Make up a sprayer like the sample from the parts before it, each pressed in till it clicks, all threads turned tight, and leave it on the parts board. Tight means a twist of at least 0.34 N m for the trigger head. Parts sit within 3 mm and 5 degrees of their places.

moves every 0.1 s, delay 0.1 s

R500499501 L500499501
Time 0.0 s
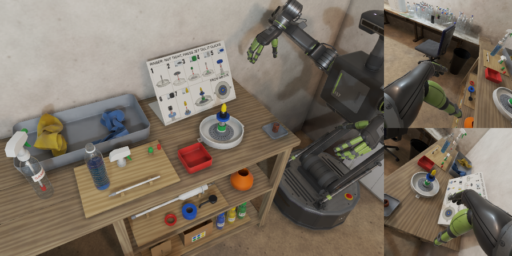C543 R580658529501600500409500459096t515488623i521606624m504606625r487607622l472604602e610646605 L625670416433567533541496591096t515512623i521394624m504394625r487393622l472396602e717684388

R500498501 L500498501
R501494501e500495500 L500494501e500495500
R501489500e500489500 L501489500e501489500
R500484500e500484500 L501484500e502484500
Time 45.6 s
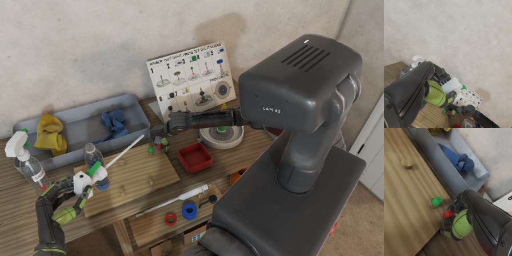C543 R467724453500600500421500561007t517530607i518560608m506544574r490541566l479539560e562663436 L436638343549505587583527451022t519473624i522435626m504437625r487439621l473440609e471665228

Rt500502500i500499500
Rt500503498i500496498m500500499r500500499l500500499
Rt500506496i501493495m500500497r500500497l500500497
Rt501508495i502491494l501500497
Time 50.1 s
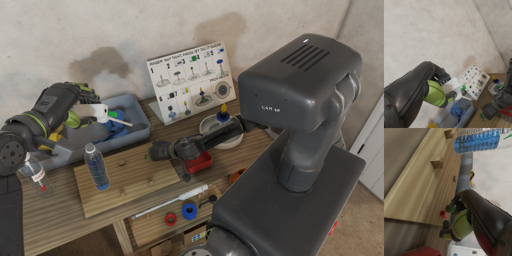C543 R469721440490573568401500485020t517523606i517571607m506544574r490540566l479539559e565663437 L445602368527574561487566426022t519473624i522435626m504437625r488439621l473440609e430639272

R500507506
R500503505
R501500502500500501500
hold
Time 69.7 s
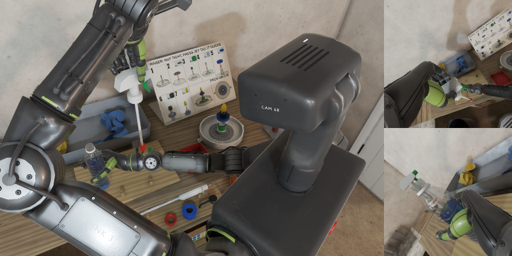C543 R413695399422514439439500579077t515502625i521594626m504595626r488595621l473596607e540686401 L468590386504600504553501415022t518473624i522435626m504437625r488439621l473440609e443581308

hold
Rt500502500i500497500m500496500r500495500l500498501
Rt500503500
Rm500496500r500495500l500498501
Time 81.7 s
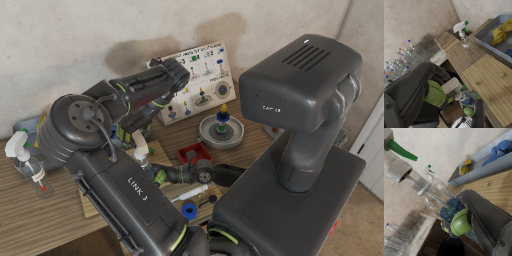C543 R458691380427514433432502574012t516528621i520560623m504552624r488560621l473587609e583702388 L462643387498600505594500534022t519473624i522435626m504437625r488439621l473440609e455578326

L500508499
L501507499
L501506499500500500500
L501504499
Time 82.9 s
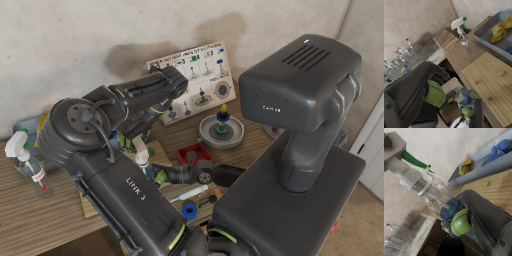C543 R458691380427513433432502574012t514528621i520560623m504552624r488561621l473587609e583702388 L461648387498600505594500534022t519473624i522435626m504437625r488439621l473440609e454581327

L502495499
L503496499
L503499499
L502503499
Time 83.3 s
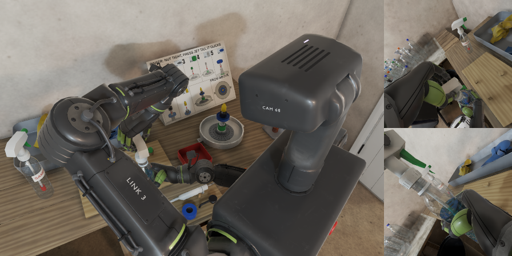C543 R458690380427513433432501574012t515528621i520560623m504552624r488561621l473587609e583702388 L462646387498600505594500534022t519473624i522435626m504437625r489439621l473440609e455580327

L501504499
L500503499
hold
hold
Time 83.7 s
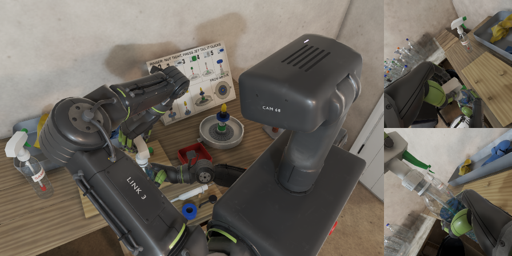C543 R458691380427514433432501574012t515528621i520560623m504552624r488561621l473587609e583702388 L462648387498600505594500534022t519473624i522435626m504437625r489439621l473440609e454581328

L501499498
hold
hold
L501501499
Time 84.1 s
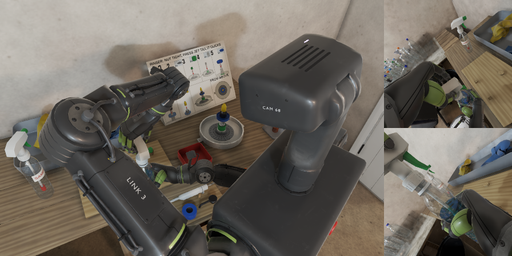C543 R458691380427514433432502574012t515528621i520560623m504552624r488561621l473587609e583702388 L462648387498600505594500534022t519473624i522435626m504437625r489439621l473440609e454581328

L501503499500501500500
R500498499500499500500 L501504499500508500500
R501498499500497500500 L502502500500517500500e495498491
R501497499501495500500 L503501500500530500500
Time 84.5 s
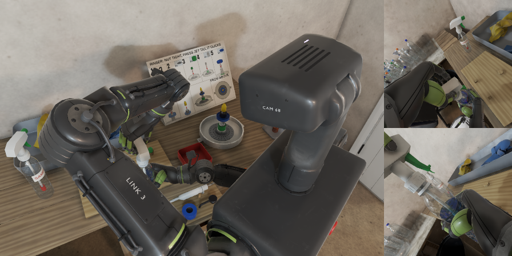C543 R458691380428514432432502573012t515528621i520560623m504552624r488561621l473587609e583701388 L462650387498600505595500530022t519473624i522435626m504437624r489440621l473440609e454581327

R501497499501494500500 L504501500500542500500
R501497498501493500500 L505501499499548500500e477504468
R501497499501493500500 L505501499499549500500e476507465
R501496499501493500500 L505501498500549500500e475513462
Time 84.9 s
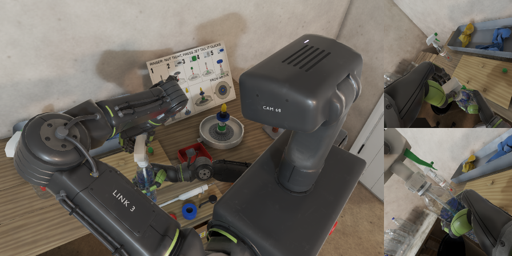C543 R458691379433513427426502567012t515528621i520560623m504552624r488561621l473587609e582698398 L464650388502600504597500476022t519473624i521435626m504438624r489440621l473440609e447581317

R501497499501493500500 L505502497500549500500e475519461
R502497499501493500500 L504501496500549500500e477522462
R502496499501493500500 L504501496500548500500t497469488r500503499
R502496498501493500500 L503502495500546500500
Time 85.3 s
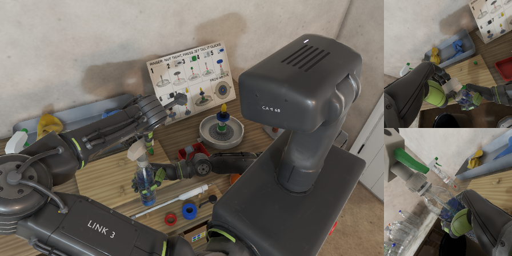C543 R459691378441513420420501560012t515528621i520560623m504552624r488561621l473587609e581692411 L465650387504600502557499418022t520473624i521435626m504438624r489440621l473440609e438587301

R502497499501493499500 L502503495500544500500
R500497498502494499500e482462541 L502502496500542500500
R500497499502494500500e476451543 L501503496500542500500e488539498
R503498501502493500500 L501503495500543500500e488547507
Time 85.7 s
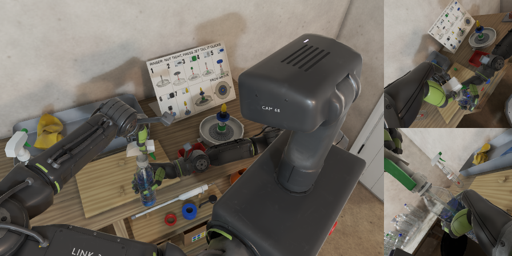C543 R459691377448513415415502553012t514528621i520560623m504552624r488561621l473587609e576679426 L467650386505600499496499400022t519473624i521435626m504438624r488440621l473440609e432598292

R502498504502494500500 L499503495500545500500
R502497502502493500500 L499502495500547500500
R503496500502493500500 L500501495499548500500
R503496500502494500500 L500501495499544500500
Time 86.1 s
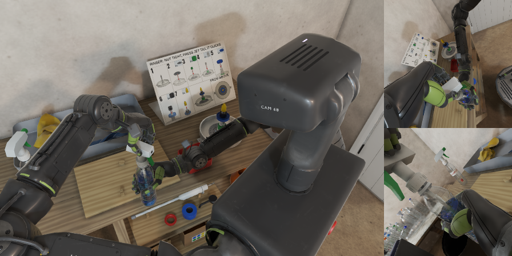C543 R460691378456513411410502544012t515528621i520560623m504552624r488560621l473587609e566660439 L466650384503600496436499423022t519473624i521435626m504438624r488440621l473440609e429613297

R503497499502495500500 L500502497500534499500
R502497499501496500500 L500502497500522499500
L500502498499510500500
hold
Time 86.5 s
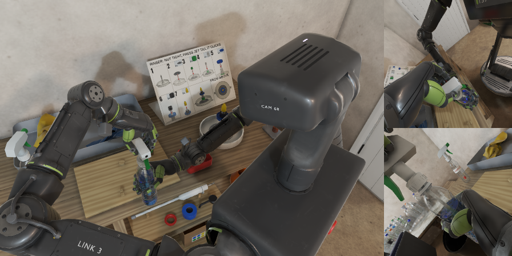C543 R461691378462513408408502538012t515528621i520560623m504552624r488560621l473587609e561653441 L466650383502600496407500463022t519473624i521435626m504438624r488440621l473440609e430618307

hold
L500500498t498473491i499516495m500507498
L500498499t498488497i500507498m500503499r500501499
L500492499t500501500i500499500m500499500r500499500l500499500e501494501
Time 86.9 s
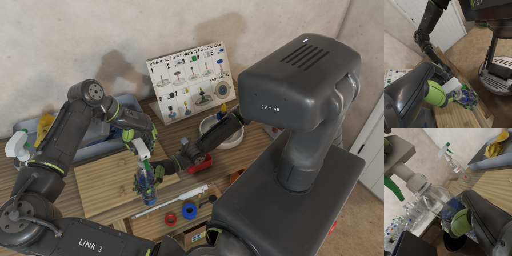C543 R461691378463513408407502538012t515528621i520560623m504552624r488560621l473587609e561653441 L466650383502600495406500465022t519473624i521435626m504438624r488440621l473440609e430618308

L501485499t500502500i500497500m500497500r500497500l500497500e502489502
L501481499t500504500i500496500m500495500r500495500l500495500
L502481499500499501500t498512499i500486499m500487500r500484501l499483501
R501499499501500500500 L502486500500492500500t497511500i500488499m500487500l500484501
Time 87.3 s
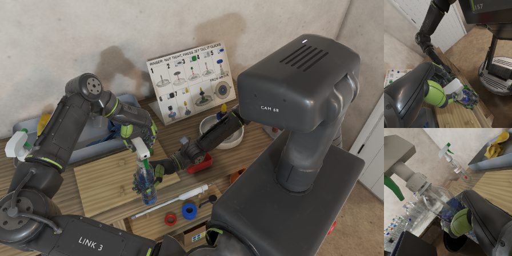C543 R461690378463513408407502538012t515528621i520560623m504552624r488560621l473587609e561653441 L465645383501600495406499465028t519476624i521432626m503434625r488437621l473438609e431614308

L502493500501483500500t497507500i500492499r499489500l500487500
L503497500501470501500t498501500i500499500r499495500l500494499
L503499500501458501500e495488468
L503499501501453500500t499499500
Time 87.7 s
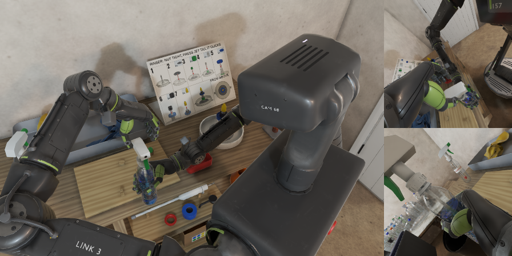C543 R461691378463514408407501538012t515528621i520560623m504552624r488560621l473587609e561653441 L466641383501600495418499443050t516486624i521421625m503422625r488422621l472421609e430612303

L503499502502452500500
R501499500 L503500503501453501500e505473483
L503499503501454501500
L502499503501454500500
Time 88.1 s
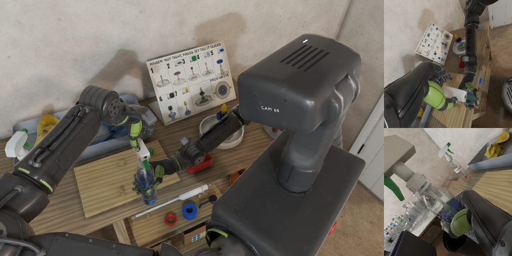C543 R461691378463514408407501538012t515528621i520560623m504552624r488560621l473587609e561653441 L467642384503600498474499403049t515485624i521422625m503422625r487421622l472419609e431602292

L501499502501454500500
L500499502500453501500
L499499502500452501500e520470529
L499499501500452501500
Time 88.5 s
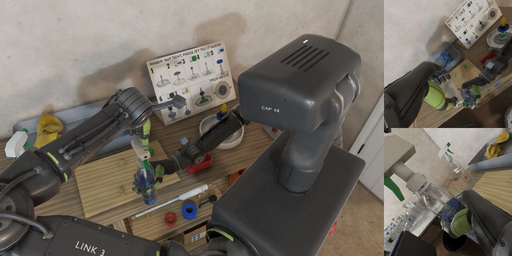C543 R461691378463514408407501538012t515528621i520560623m504552624r488560621l473587609e561652441 L467642386502600500540499409049t515485624i521422625m503422625r487421622l472419609e436590297

L498499500500451501500
L498499500500451501500e527481539
L498500499499451500500
L498500497499451500500
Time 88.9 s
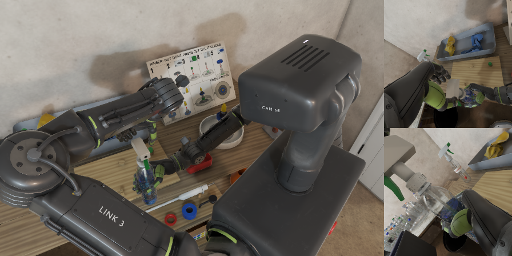C543 R461691378463514408407501538012t515528621i520560623m504552624r488560621l473587609e561653441 L465642386500600502590500457049t515485624i521422625m503422625r487421622l472419609e446580311

Rt502526492l500499500 L498500496499453500500e523496533
L498500496499462500500
L499499496499473500500e514497516
L500505496499485500500e512495509
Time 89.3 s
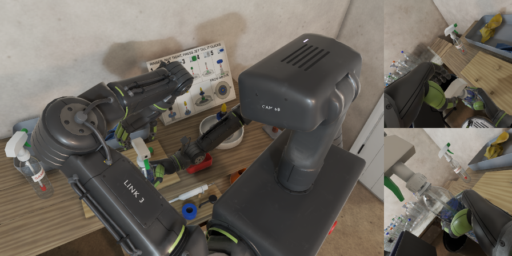C543 R461691378463513408407501538012t515528621i520560623m504552624r488560621l473586609e561652441 L464642386499600501598501522049t515485624i521422625m503422625r487421622l472419609e455578324

L500510498500495500500e507497505
L500514498e501503505
L500515498t500496500i500503500m501503500r500504500l500504500
L500511499t500493500m501501500
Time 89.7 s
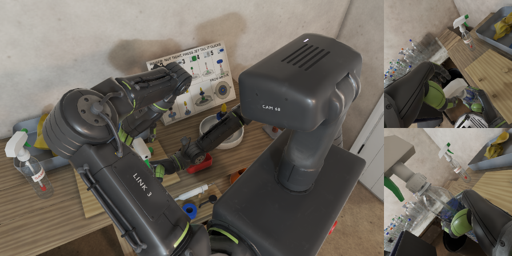C543 R461691378463514408407501538012t514528621i520560623m504552624r488560621l473586609e561652441 L464646385499600500594501535049t515485624i521422625m503422625r487421622l472419609e458577327

L500506499t500498500m500502500r500502500
Lt500496500i500505500m500504500r500505500l500506500
Lt500497500r500505500l500506500
Li500505500m500504500r500505500l500506500
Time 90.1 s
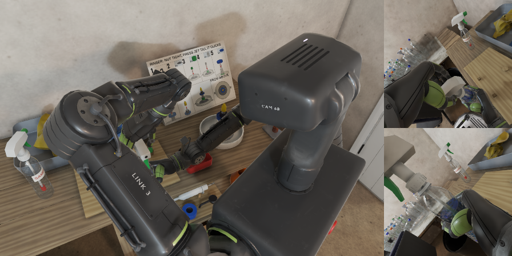C543 R461691378463514408407501538012t514528621i520560623m504552624r488560621l473586609e561652441 L464650385499600500594501534041t515481624i521425625m504424625r487425622l472424609e457578328

Lt500497500i500505500m500504500r500505500l500506500
Lt499497500i500505500m500504500r500505500l500505500
Lt499497500i500505500m500504500r500505500l500505500
Lt500496500i500505500m500504500r500505500l500505500
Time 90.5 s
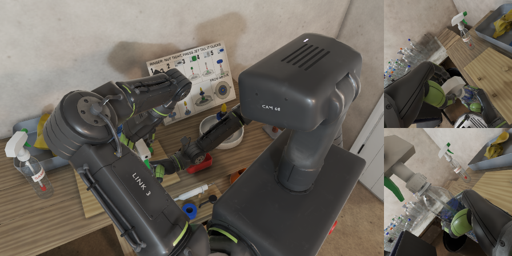C543 R461691378463513408407501538012t514528621i520560623m504552624r488560621l473586609e561652441 L464650385499600500594501534031t515477624i521432625m504430625r487432622l472432609e457578328

Lt500499500i499500500m500504501r500505500l500505500
Lt500501500m500504501r500505500l500505500
Lm500504500r500506500l500505500
Lm500506500r500506500l500505500
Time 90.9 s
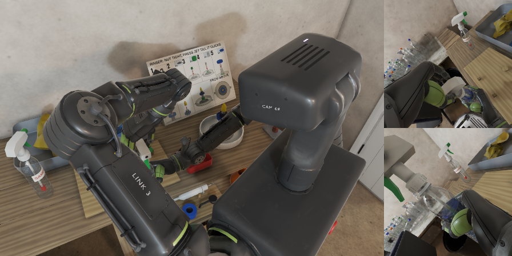C543 R461691378463513408407501538012t514528621i520560623m504552624r488560621l473586609e561652441 L464650385499600500594501534028t515476624i521432626m504435626r487438622l472438609e457578328

Lm500506500r500501500l500505500
Lm500503500l500505500
Lt501486497i500506498m500502498l500496500
Lt502473492i500513496m500505496r500501499
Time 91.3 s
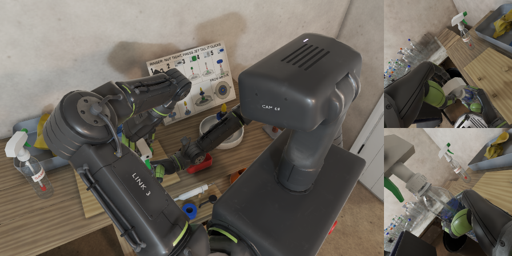C543 R461691378463513408407501538012t514529621i520560623m504552624r488561621l473586609e561652441 L464650385499600500594501534028t515478625i520433625m504439626r487441622l472445609e457578328

R500498498501500499500t505526492l500499500 Lt504464487i500517494m500509495r500503499
Lt503467488r501505498
Li499517495m501511496r501506498
hold
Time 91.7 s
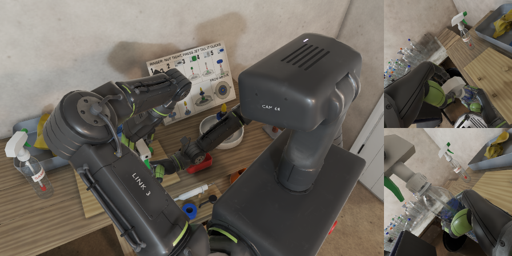C543 R461691378463514408407501537012t514528621i520560623m504552624r488561621l473585609e561652441 L464650385499600500594501534022t516473624i521435625m503437625r487440622l472439609e457578328

hold
hold
hold
L501499498
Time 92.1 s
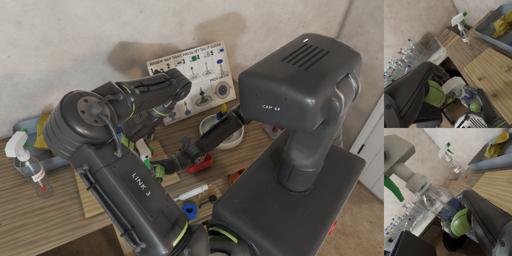C543 R461691378463514408407501537012t514528621i520560623m504552624r488561621l473585609e561652441 L464650385499600500594501534022t515473624i520435625m504437626r487440622l472439609e457578328

hold
L501499498
hold
hold
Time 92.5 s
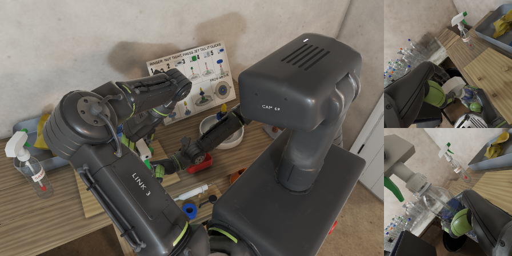C543 R461691378463514408407501537012t514528621i520560623m504552624r488561621l473585609e561652441 L464650385499600500594501534022t515473624i520435625m504437626r487440622l472439609e457578328

L501500498500508500500
L501500498500517500500
L500499498500530500500
L500499498500542500500t499469487i501519493
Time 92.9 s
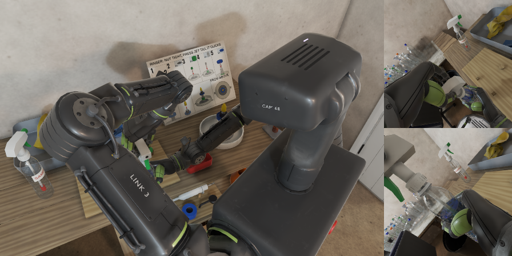C543 R461691378463514408407501538012t514528621i520560623m504552624r488561621l473585609e561652441 L464650385499600500597501523022t518473624i520434625m504438625r488442622l472439609e456578326

L500499498500548500500e477503466
L500500498499548500500
L501500498499548500500t497469488r500503499
L501500498500548500500e474518459
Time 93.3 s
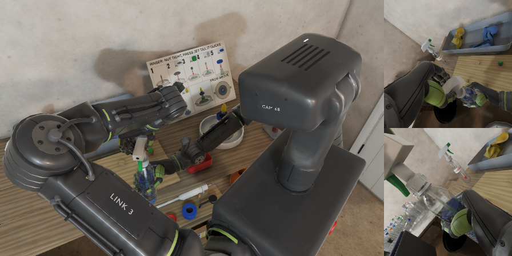C543 R461691378463514408407501538012t515528621i520560623m504552624r488561621l473585609e561653441 L464650385499600500591500458022t518473624i521434625m504438625r488442621l472439609e447579312

L500500498500548500500
L500500498500548500500
L500500499500546499500
L500500499499543499500e486524480
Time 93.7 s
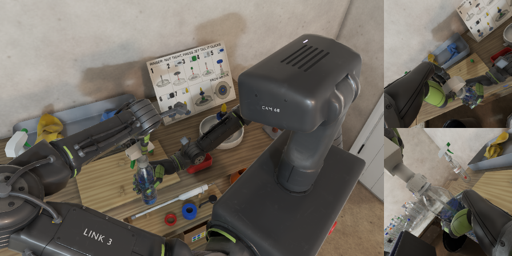C543 R461691378463514408407501538012t515528621i520560623m504552624r488560621l473585609e561653441 L464650385499600500541500409022t517473624i521435625m504438625r487442622l472439609e437588296

L500500499499541500500
L501500500500540500500t497468488i499517494r501503499e488532497
L501501500500541499500e486547506
L500501499499545499500
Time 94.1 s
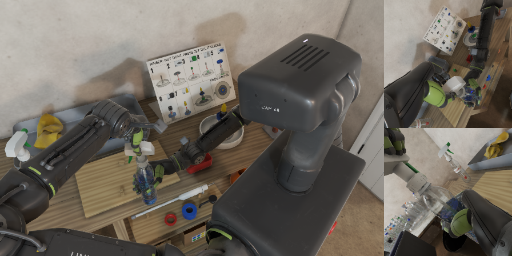C543 R461691378463514408407502538012t515528621i520560623m504552624r488560621l473585609e561653441 L464650385499600500481500402022t517473624i521435625m504438625r487441622l472439609e431599290

L499501499498548500500
L501501499499549500500
L502501499499544499500
L502500499499533499500
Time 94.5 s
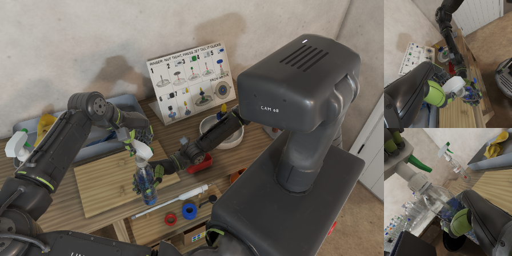C543 R461691378463514408407502538012t516528621i520560623m504552624r488560621l473585609e561652441 L463650385499600500423499436022t516474624i521435625m504438625r488441622l472439609e429613299

L502500499499521500500
L501500499499510500500
R501498499
hold
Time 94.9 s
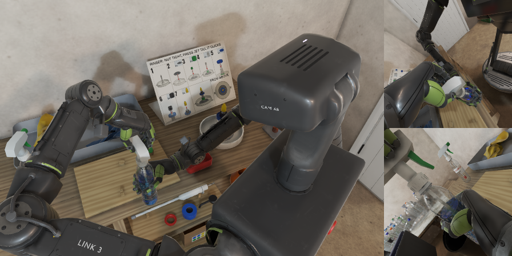C543 R461691378463514408407502538012t516528621i520560623m504552624r488560621l473585609e561652441 L464650385500600501406500465022t516474624i521435625m504438625r488441622l472439609e430616307

hold
L501499499t498480494i500510497m500507497r500503499
L501497499t500497500i500502500m500501500r500501500
L501491499t500502500i500498500m500498500r500498500l500498500
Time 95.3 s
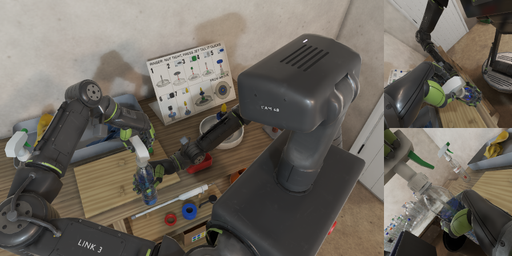C543 R461691378463514408407502538012t516528621i520560623m504552624r488560621l473585609e561652441 L464650385500600500406500465023t516474624i521435625m504438625r488441622l472439609e430616307

L501484499t500503500i500496500m500496500r500496500l500496500e502489503
Rt501526492l500499500 L502479499t499506499i500492500m500492499r500488500l499488500
L502481499500499501500t499512499i500485500m500486499r500485500l498483500
L502488499500493500500t499508500i500491500l500487500
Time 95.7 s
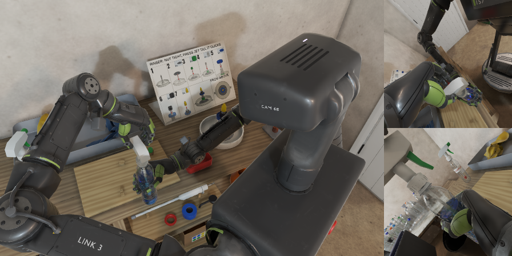C543 R461691378463514408407502538012t515528621i520560623m504552624r488560621l473584609e561652441 L464644385500600500406500465031t516478624i521431625m504434625r488436622l472434609e431613307

L501493498500483500500t500504500i500496500m500492500r500491499l501492500
L501497497500469500500l502497500
L501498496500458501500t500499500l501498500e496487467
L501499496501453500500e499480466
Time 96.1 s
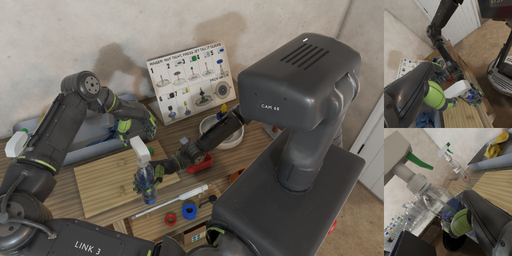C543 R461691378463514408407502538012t515528621i520560623m504552624r488560621l472584609e561652441 L464641385500600499418499442049t515486624i521422625m504422625r488422622l472420609e430610302

L502499496501453500500e503476472
L503499497501453500500e506474481
L503499498501453500500
L503498498501454500500
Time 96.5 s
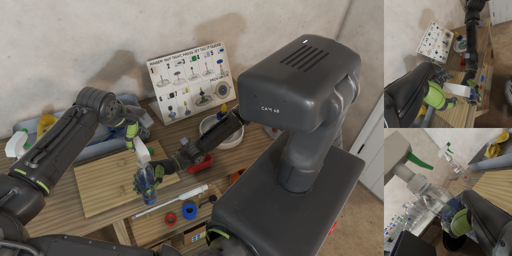C543 R461691378463514408407502538012t515528621i520560623m504552624r488560621l472584609e561652441 L464642383499600499474499403049t515485624i521422625m504421625r488421621l473419609e431600290

L502499498501454500500
L502499498501453500500e516470519
L502499497501452499500
L503499497500452500500
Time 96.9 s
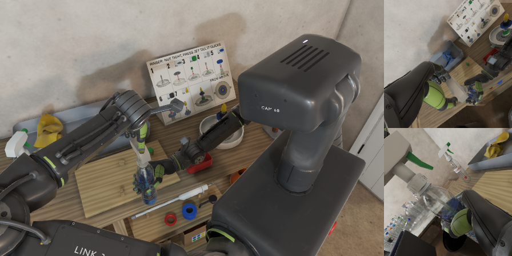C543 R461691378463514408407502538012t515528621i520560623m504552624r488560621l472584609e561652441 L465642382499600500541500409049t515485624i521422625m504421625r488421621l473419609e436588293

L503500497500452500500e526474539
L502499498500452500500
L502499497500451500500
L502500496500451500500e527490538
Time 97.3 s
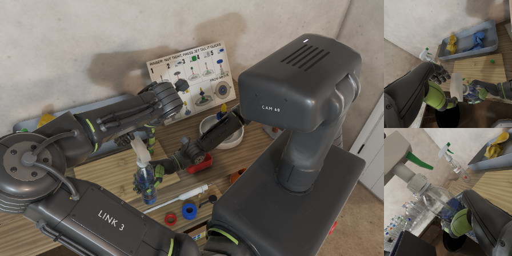C543 R461691378463514408407501538012t515528621i520560623m504552624r488560621l472584609e561652441 L465642381500600500590500457049t515485624i521422625m504421625r488421621l473419609e446577307

L502500496500452500500e525494535
L502499497499461499500e518498527
L502500498499473499500
L501506498500486500500
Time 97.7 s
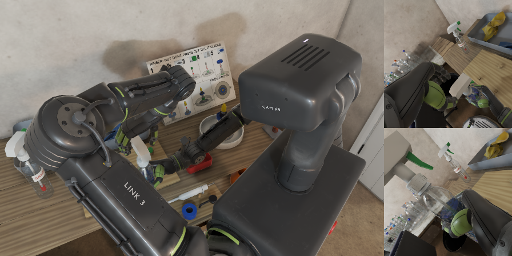C543 R461691378463514408407502538012t515528621i520560623m504552624r488560621l472584609e561652441 L465642381499600500597501523049t515485624i521422625m504421625r488421621l473419609e455574321

L501512497
L501514498
L500514498t500496500i500503500m500503500r500503500l500503500
L500510498t500493500m500501500r500504500l500504500
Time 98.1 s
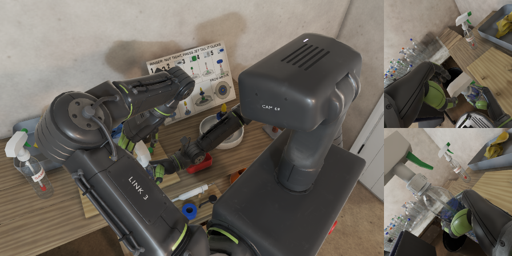C543 R461691378463514408407502538012t515528621i520560623m504552624r488560621l472584609e561652441 L466646380499600500594501534049t515485624i521422625m504421625r488421621l473419609e456576325

L501506499t500498500i500502500m500502500r500502500l500502500
L501502499t500496500i500505500m500504500r500505500l500505500
Lt500496500r500505500l500505500
Lt500496500i500504500m500504500
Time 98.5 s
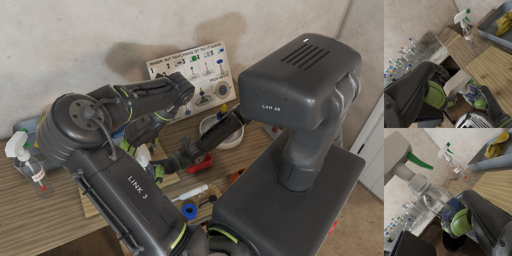C543 R461691378463514408407502538012t515528621i520560623m504552624r488560621l472584609e561652441 L466650380499600500594501534041t515481624i521425625m504424625r488425621l473423609e456578326

Lt500496500i500504500m500504500r500505500l500505500
Lt500496500i500504500m500504500r500505500l500505500
Li500504500m500504500r500505500l500505500
Lt500496500i500504500m500504500r500505500l500505500
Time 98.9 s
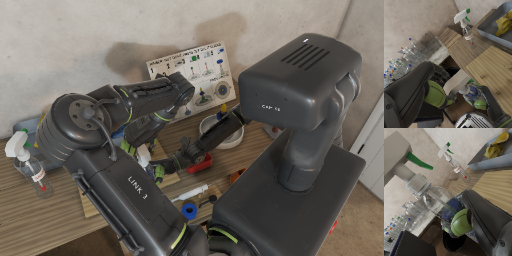C543 R461691378463514408407502538012t515528621i520560623m504552624r488560621l472584609e561652441 L466650380499600500594501534031t515476624i521431625m504430625r488432621l473430609e455578326

Lt500501500i500499500m500504500r500505500l500505500
Li500499500m500504500r500505500l500505500
Lm500504500r500505500l500505500
Lm500504500r500505500l500505500
